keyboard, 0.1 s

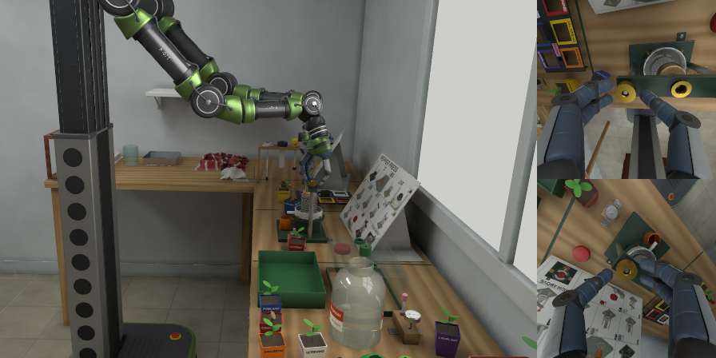R 166 423 1535, -11 99 11, -70 -15 70, 37, tips 0 -28 146, 12 26 146, -12 26 146. L 161 423 1689, 2 99 14, -14 14 -98, 37, tips 0 27 145, 12 -27 147, -12 -27 147. Base. Camera 1451, 1 27 96, 100 -3 0

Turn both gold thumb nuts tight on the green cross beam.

R> w2 q11 L> q12
